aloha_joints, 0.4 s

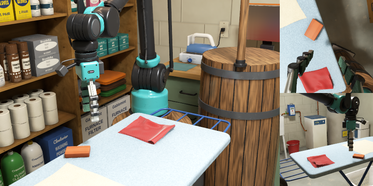R joints -58 8 112 0 90 45, 493 404 980, 0 -1 -100, 21 -98 1, 75. Camera 526 1386 1374, -18 -93 -33, -98 19 -2
[-1.004, 0.135, 1.946, -0.003, 1.577, 0.789, 0.65]

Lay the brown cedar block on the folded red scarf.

[-1.003, 0.311, 1.963, 0.000, 1.568, 1.144, 0.65]
